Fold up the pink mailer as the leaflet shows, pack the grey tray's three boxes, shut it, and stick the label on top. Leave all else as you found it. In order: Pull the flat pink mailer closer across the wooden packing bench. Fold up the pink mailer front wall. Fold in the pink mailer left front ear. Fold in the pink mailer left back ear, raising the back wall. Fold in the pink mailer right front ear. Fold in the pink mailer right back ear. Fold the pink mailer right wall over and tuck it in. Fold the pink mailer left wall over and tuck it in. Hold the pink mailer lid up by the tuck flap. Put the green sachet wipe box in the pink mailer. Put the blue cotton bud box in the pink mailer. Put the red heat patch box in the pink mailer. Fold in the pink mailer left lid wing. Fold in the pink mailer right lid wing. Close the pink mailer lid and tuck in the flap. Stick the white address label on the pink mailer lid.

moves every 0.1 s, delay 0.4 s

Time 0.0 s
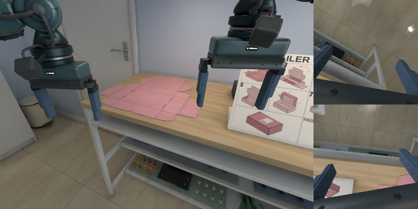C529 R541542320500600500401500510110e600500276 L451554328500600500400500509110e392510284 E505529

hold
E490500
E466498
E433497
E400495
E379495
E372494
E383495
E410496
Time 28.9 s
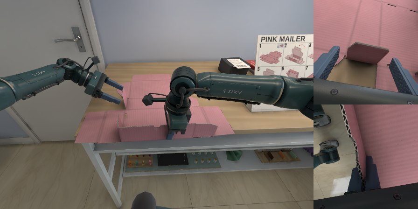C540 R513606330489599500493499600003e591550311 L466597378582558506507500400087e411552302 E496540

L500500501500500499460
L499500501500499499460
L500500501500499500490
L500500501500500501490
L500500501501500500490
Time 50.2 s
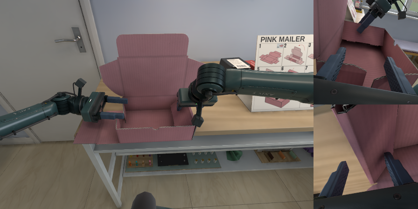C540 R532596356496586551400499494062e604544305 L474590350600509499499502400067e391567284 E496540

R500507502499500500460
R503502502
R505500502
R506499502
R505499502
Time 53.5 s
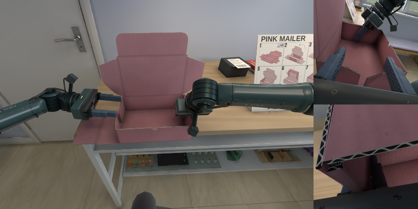C540 R531605356497585552400500494016e603549305 L465585345599514498497504400061e384560278 E496540

R500502501 L464519479534517524500
L466521478534517524500
L467523478534517524500
L467524477534516524500
L469522479532515522500
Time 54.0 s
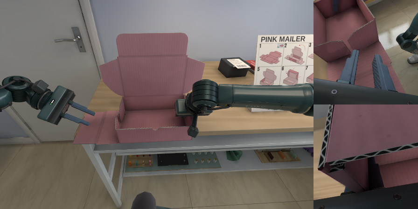C540 R531605356497585553400500494009e603549305 L444593334582557493457551425016e375552266 E496540

L481514487520510514500
hold
hold
hold
hold
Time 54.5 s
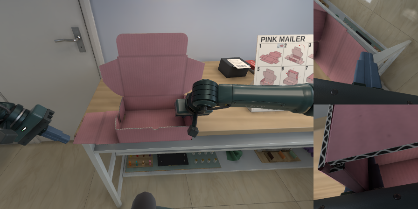C540 R531605356497585553400500494009e603549305 L427604323552584518419554479000e368548245 E496540

hold
L501521505
L503538511
R500502500 L504531513
L504511513
L505493509e502498509
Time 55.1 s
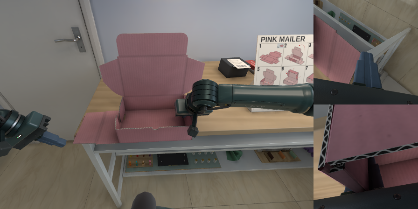C540 R531605356497585553400500494009e603549305 L427605323550584519418553481000e368549246 E496540

L507482505e500492504
L506478502e500492502
L505481505e501497504
L505486517500500499500
L504489531501500498500
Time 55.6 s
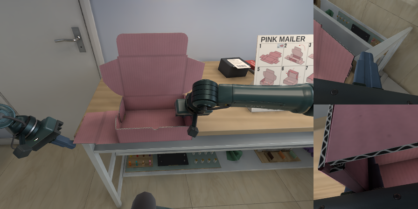C540 R531605356497585553400500494009e603549305 L429613328550584519418553481000e370550252 E496540

L505488540501500497500
L506485541501500497516
L509480534501501497500
L512475524501503497532
L519470513501505498500
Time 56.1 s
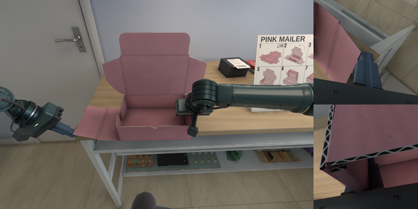C540 R532605356500585553400501498009e603549305 L430604337551584519418554481000e373550261 E496540

L526467504501506498532
L530471501501507499500e508489514
L532477502502506499528
L533485503502505500500
L533491503503503500500
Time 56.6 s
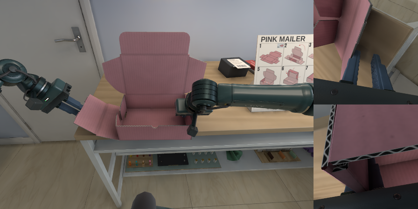C540 R531605356498585553400500496009e603549305 L437591350556581517420558486029e378548272 E496540

L534495503504500502500
L534498503504497504500
R499502499 L530501502504497507500
L524505502503498510500
L518509501504497513500
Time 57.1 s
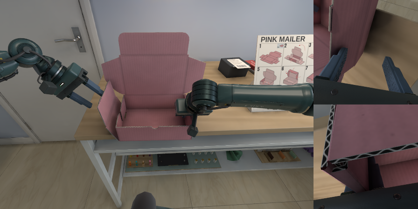C540 R531605356498585553400500496009e603549305 L454582351557581515419558496062e384545281 E496540

L515512501505497514500e514486513
L511514500506497515500
L507516501507497516500
L503516501508497517500
L500515500508498517500
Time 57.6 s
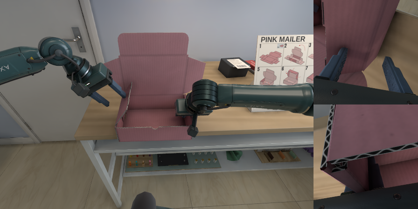C540 R531605356498585553400500495009e603549305 L468584352541588525410543495062e392539289 E496540

L496514499508499515500
L493514500508499513500
L491512500508499511500
L490510500507499510500
L492506500504500507500
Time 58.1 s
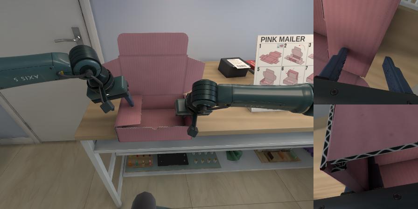C540 R531605356497585553400500495009e603549305 L470591353513591539401516495062e399535295 E496540

hold
hold
hold
L501507501502500500500
L505512501503500500487
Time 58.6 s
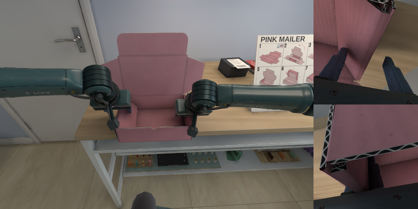C540 R531605356497585553400500495009e603549305 L467595353498586550400501495063e401534296 E496540

L507517500
L506517500500500501460
L502512500500500501460
L499506500500500500460
L497501501500500500467
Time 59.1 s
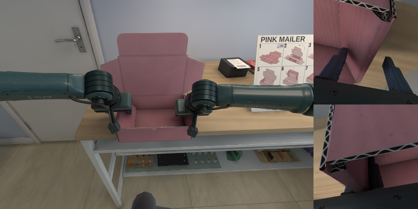C540 R531605356497585553400500495009e603549305 L469598353498585553400501495055e402537297 E496540

L494499501
L493498501
L494499501
L496499501
hold
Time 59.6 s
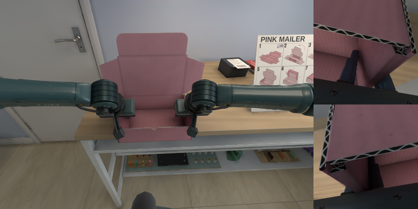C540 R530605356497585553400500495009e603549305 L470602353499585553400502496023e402538297 E496540

hold
L500503501500501502497
L500506501500501503500
L500511500
L500516500500500501508
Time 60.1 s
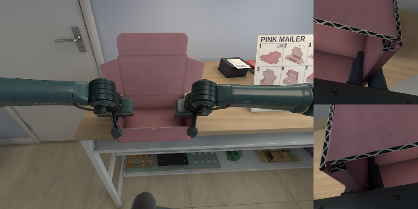C540 R530605356497585553400500495009e603549305 L468602353497585553400500495009e402538297 E496540

L500521500
L499519500499500501508
L499520500
L499522501
L499522501
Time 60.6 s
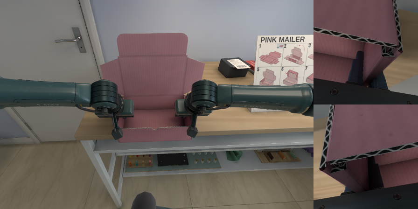C540 R531605356497585553400500495009e603549305 L468604353496584554400498495010e403539298 E496540

L499521502502500502510
L499521502503500502506
hold
hold
hold
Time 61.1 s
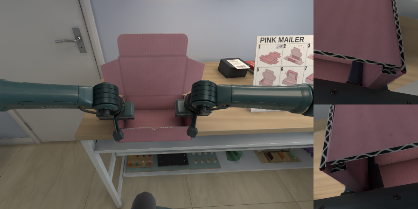C540 R531606356498585553400500495009e603549306 L468606353496586551400498495014e403540299 E496540

hold
L498505503503500502518
L497489502
L498470501
L500456498503498498500e494477493
L499453495496487486500e487481488
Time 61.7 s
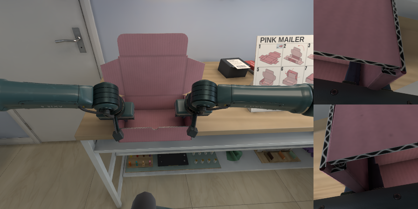C540 R531605356498585553400500495009e603549306 L468606353496587550400498496016e403539299 E496540

L496455495488475474500e483488485
L495464496481467472500
L495472497476465473500
L495476498474464474500
L494476498474463475500
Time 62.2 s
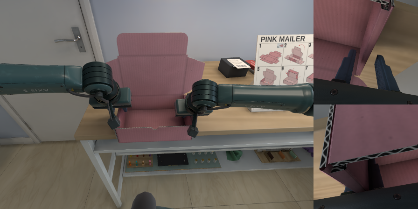C540 R530605356497585553400500494009e603549305 L467587351500588547402510482034e398531293 E496540

L494476498474464476500
L494477498474464475500
L494477498474464475500
L494477499473464476500e486504487
L495477503468464479500
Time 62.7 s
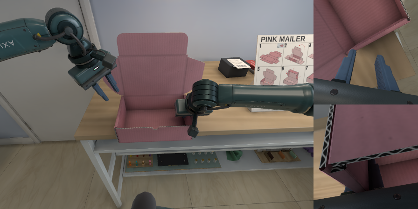C540 R531605356497585553400500494009e603549305 L464572349528595514449527418034e395532290 E496540

L496478509463466482500
L498479512460468484500
L498480512459468484500
L497480511459467483500
L496479511459467483500
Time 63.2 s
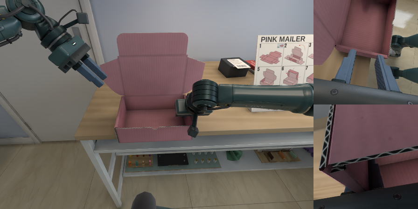C540 R531605356497585553400500494009e603549305 L461559349563577498518482403034e391534288 E496540

L497479511459468484500
L498481512458469485500e490499489
L501487512455477487500e500498500
L505493512451485488500e511501511
L508497513449490488500e516503515
